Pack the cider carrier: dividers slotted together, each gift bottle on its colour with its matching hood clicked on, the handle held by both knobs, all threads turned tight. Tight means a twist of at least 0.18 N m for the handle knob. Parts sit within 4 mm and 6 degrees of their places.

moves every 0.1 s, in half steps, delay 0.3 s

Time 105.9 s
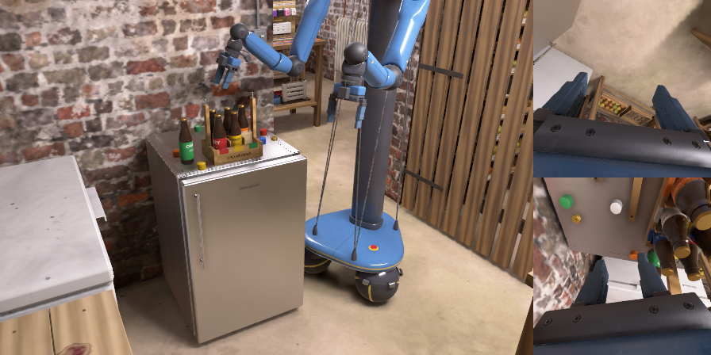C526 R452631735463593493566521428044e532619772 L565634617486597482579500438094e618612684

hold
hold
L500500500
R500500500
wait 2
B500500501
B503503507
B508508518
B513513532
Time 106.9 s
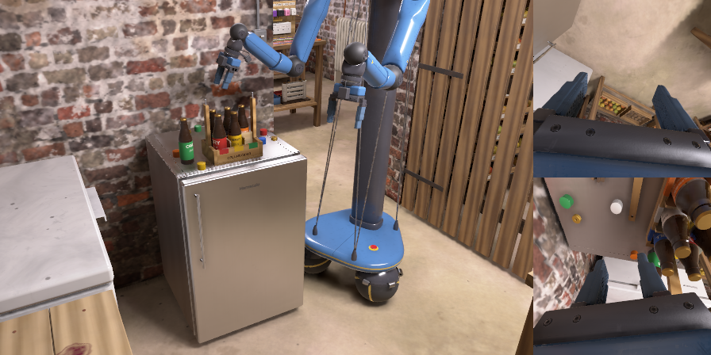C526 R452631734463593493566521428044e532619772 L565635617486597482579500438094e618612684

B517518544
L505506489503500500500 B521522554
B524526562
B526529568
L503498500 B527530571
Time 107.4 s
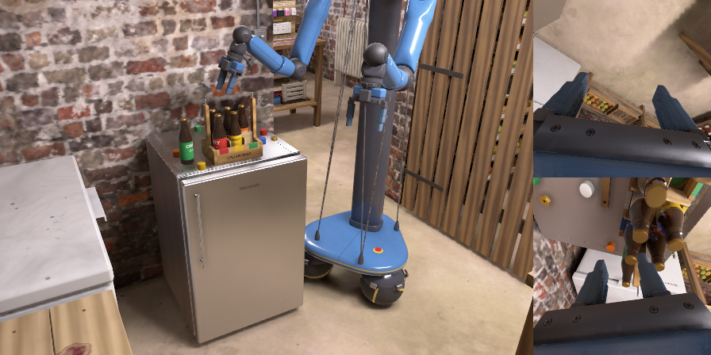C526 R460631702464593487575520438044e535619750 L588634601489597480586500449094e631612674

B527530572
B526529571
B525528568
B523525561
B520522553
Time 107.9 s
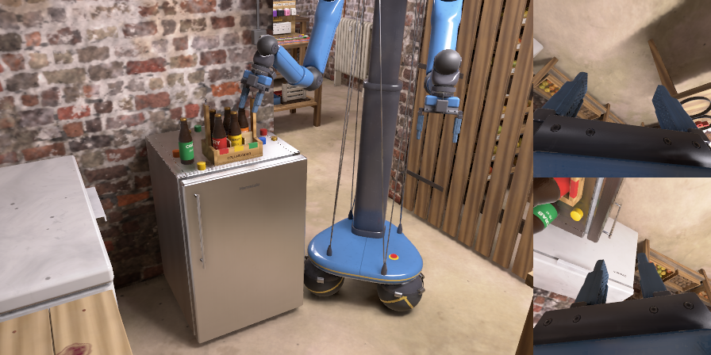C526 R491631639469593479589521461044e550619706 L642635576494597478597500475094e663611660

B516517543
B511512531
B507507518
hold
hold
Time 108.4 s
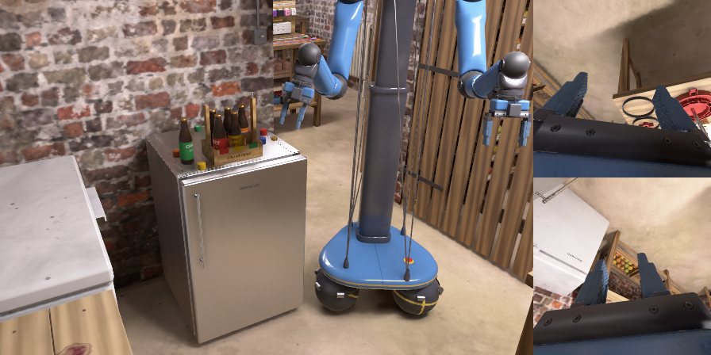C526 R522631602473593473595521478044e566619680 L682635569498597478600501494094e687611655

hold
hold
hold
hold
R474502519507494503500
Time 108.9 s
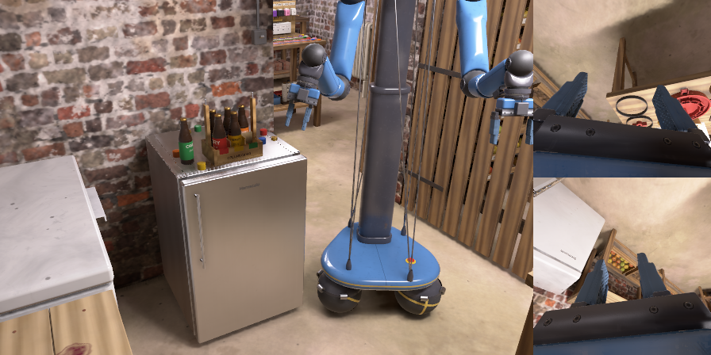C526 R523631602474593473596521479044e567619678 L683634570499597477600500494094e688611655

R440504543515490504500
R416506561521486505500
R403508570525482507500
R398506571527482507500
R401504571527482507500
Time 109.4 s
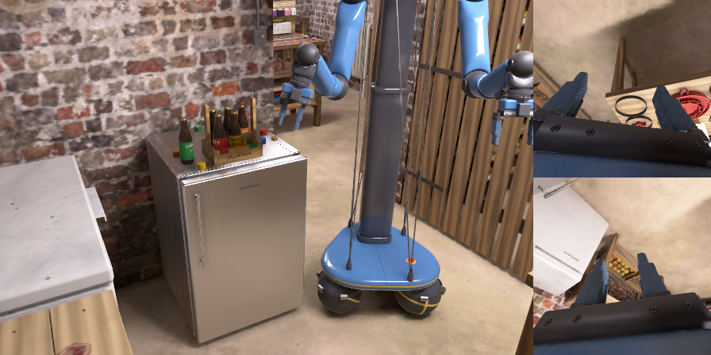C526 R512632609473594480596525488044e563618679 L684635570499597477600500495094e688611655

R404502572526482506500
R402500573528482505500
R402500576530482503500
R402498576530482503500
R402498576530482503500
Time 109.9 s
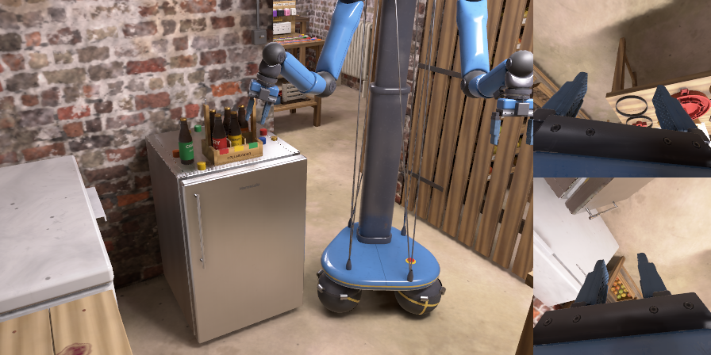C526 R485633630471596500595529513044e551615680 L684635570499597477600500495094e688611655

R403496577530482503500
R406496578530482503500
R405496576530482503500
R403496577530480501500
R403496577530480501500
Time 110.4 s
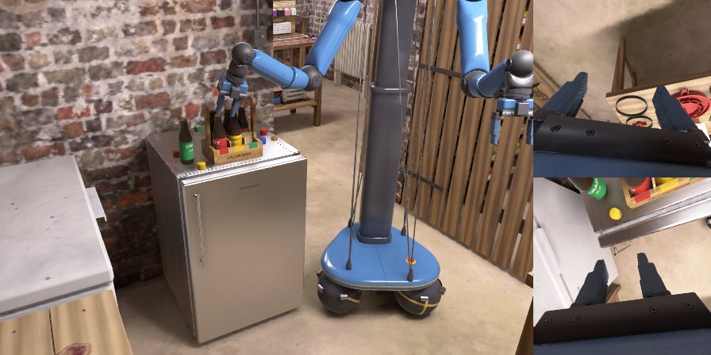C526 R460633649468593519591524535044e541610680 L683634570499597477600500495094e688611655

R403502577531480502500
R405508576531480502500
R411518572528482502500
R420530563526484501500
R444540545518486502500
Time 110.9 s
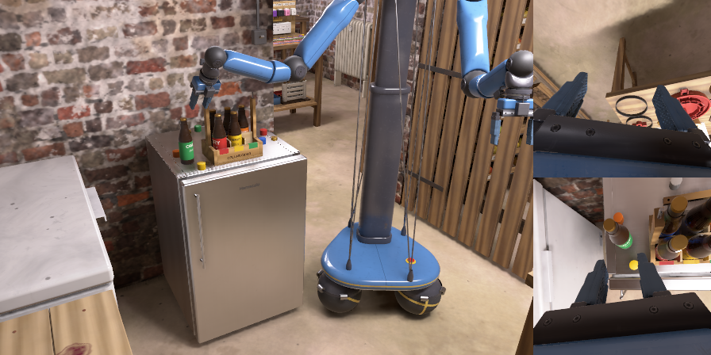C526 R431634674462583540581508558044e524600683 L683634570499597477600500495094e688611655

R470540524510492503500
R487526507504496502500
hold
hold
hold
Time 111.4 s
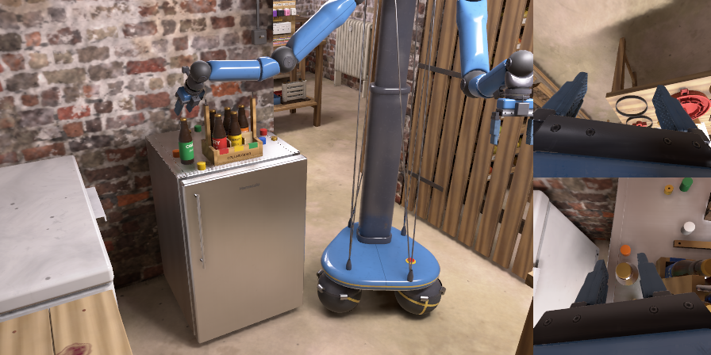C526 R418643685458577548575499566044e517593685 L683634570499597477600500495094e688611655

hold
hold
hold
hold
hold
